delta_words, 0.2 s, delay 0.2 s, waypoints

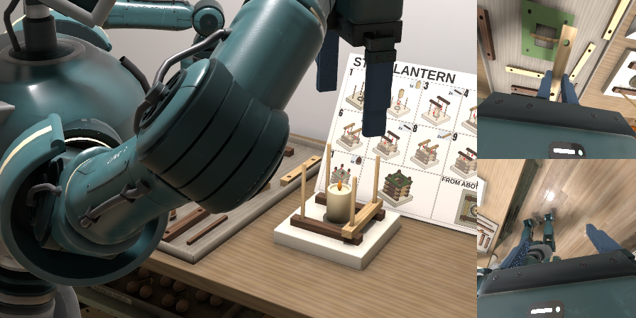R 106 293 728, 0 100 0, 26 0 -96, 110. L -64 635 1490, -1 100 1, 82 1 -58, 19. Base. Camera 799, 0 44 90, 100 1 0

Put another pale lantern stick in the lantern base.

R left 1 L right 80 up 20 near 60 cw 2 close 19 B500500500
